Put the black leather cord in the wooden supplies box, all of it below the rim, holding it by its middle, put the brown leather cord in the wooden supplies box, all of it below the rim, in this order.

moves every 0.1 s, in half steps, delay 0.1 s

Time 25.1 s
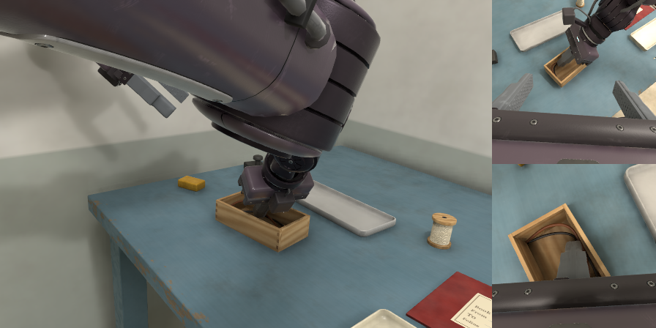C519 R511580423479579558594500534000e507502313 L476529413575567498498500400110e366521393

hold
R498490494
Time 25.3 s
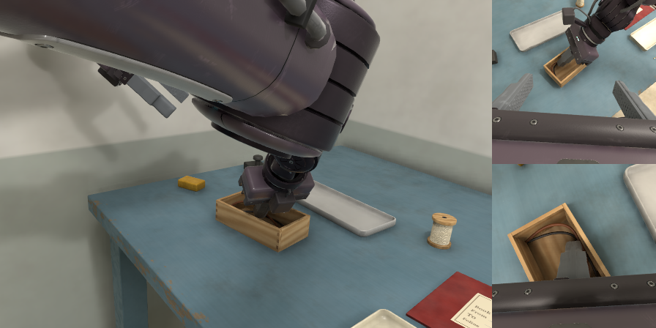C519 R511580423479579558594500534000e507502313 L476529413575567498498500400110e366521393

R494474491
R494454490
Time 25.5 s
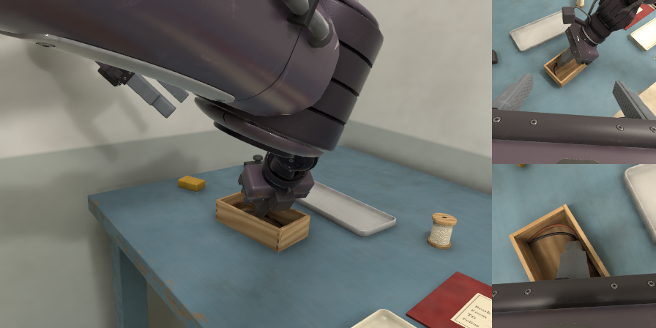C519 R511578423479579558594500534000e507502313 L476529414575567498498500400110e366521393

R493434488
R496424478500500500510
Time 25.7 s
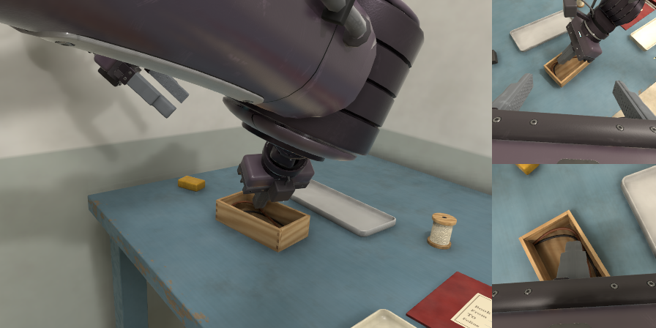C519 R510573423479579558594500534000e512502310 L476529413575567498498500400110e366521393

R503422464
R511426451501500502528
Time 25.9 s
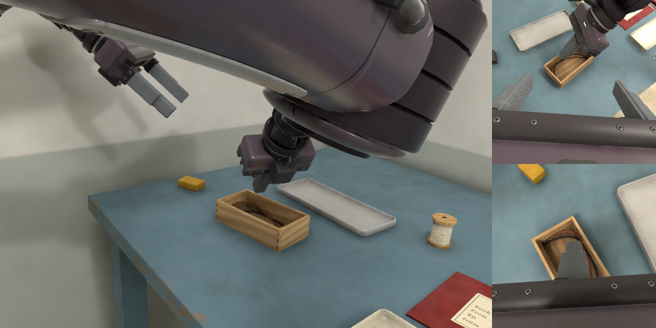C519 R510564420480579558594500534000e517500307 L476529413575567498498500400110e366521393

R519434439e550496446
R523442433500498500540e544500442
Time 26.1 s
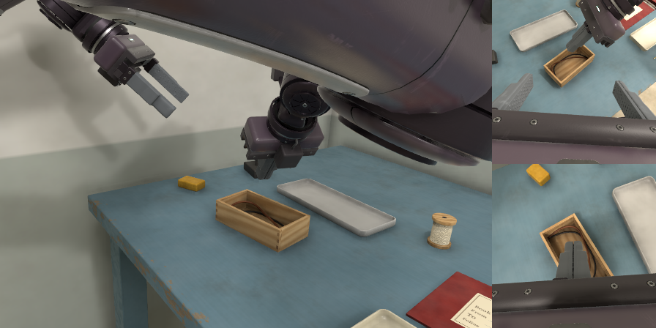C519 R512556414480579558594500534007e524498301 L476529413575567498498499400110e366521393

R522450436500498500529
R516458447498500501521
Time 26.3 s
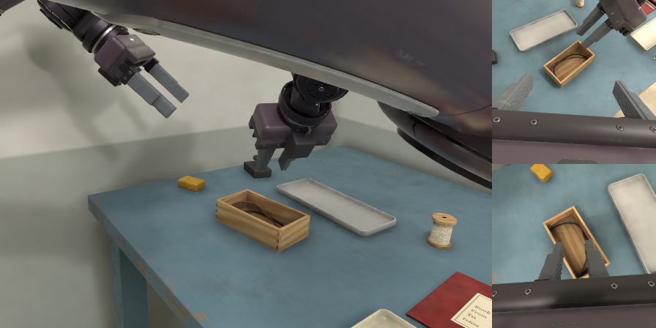C519 R514550407480579558594499534036e529499294 L476529413575567498498500400110e366521393

R511470461
R506484478
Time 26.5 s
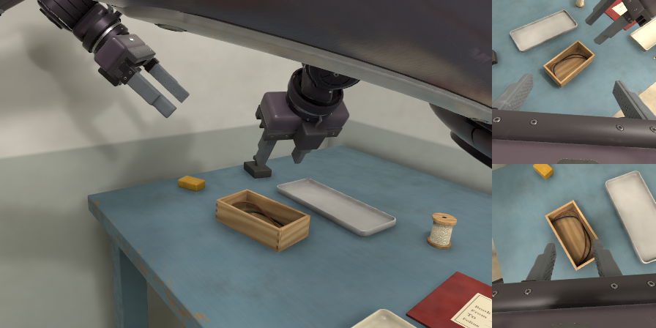C519 R516546402480579558594499534050e533498288 L476529413575567498498500400110e366521393

R503492490
hold
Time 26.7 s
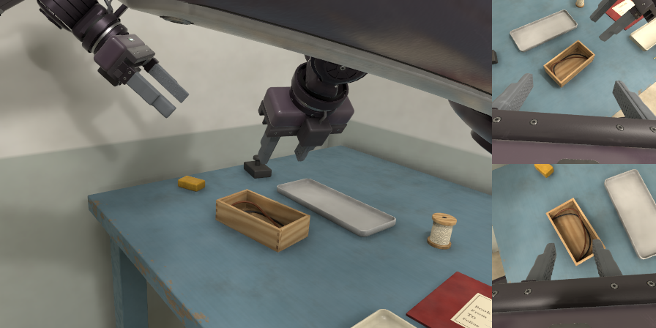C519 R517545400480579558594500534050e534497286 L476529413575567498498500400110e366521393

hold
hold
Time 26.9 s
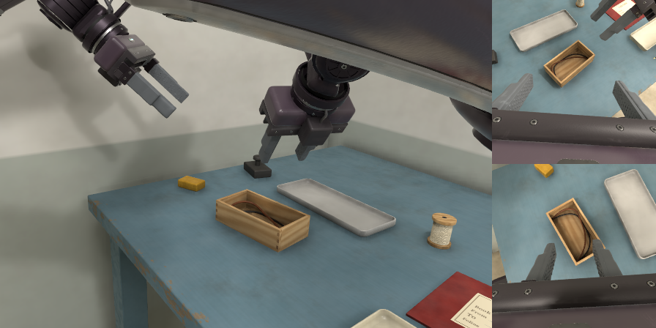C519 R517544400479579558594500534050e534497286 L476529414575567498498499400110e366521393

hold
hold
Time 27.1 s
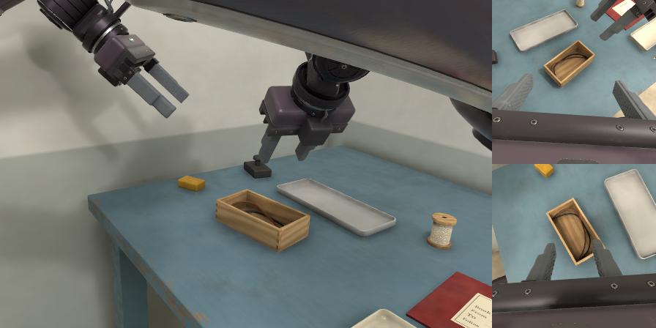C519 R517544400479579557594500534050e534497286 L476529413575567498498500400110e366521393

hold
hold
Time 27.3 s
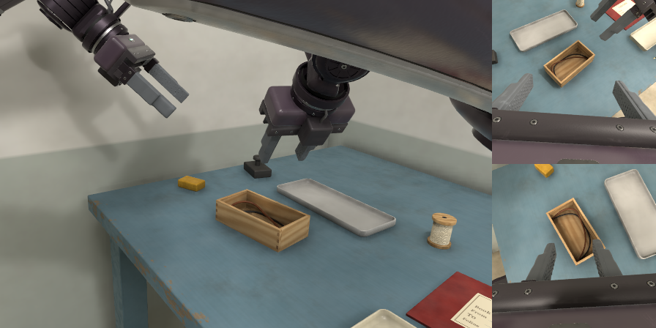C519 R517544400479579557594500534050e534497286 L476529413575567498498500400110e366521393

hold
hold
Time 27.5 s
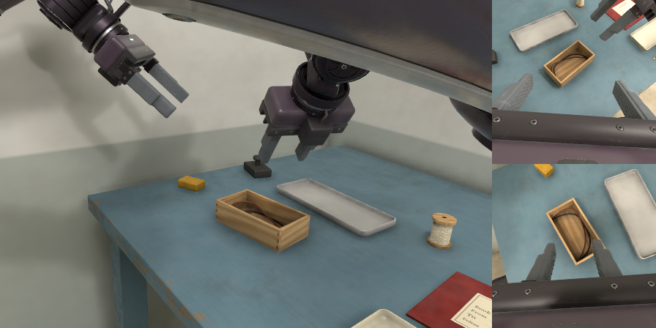C519 R517544400479579557594500534050e534497286 L476529413575567498498500400110e366521393

done
